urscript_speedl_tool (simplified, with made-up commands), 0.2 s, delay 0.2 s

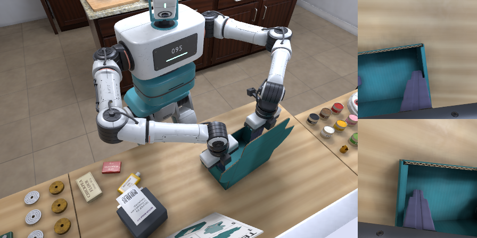R 155 811 457, 19 98 11, 82 -22 52, 0. L 288 769 554, 0 100 0, 82 0 57, 0. Base. Camera 826, -1 75 66, 100 1 0

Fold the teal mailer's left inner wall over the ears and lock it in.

right: speedl(in_tool([0.000, 0.000, 0.000, 0.00, 0.00, 0.00]), a=5)
right: rq_move(255)
left: speedl(in_tool([-0.001, 0.020, 0.010, 0.00, 0.00, 0.00]), a=5)
left: rq_move(255)
set_base([0.000, 0.000, 0.00])
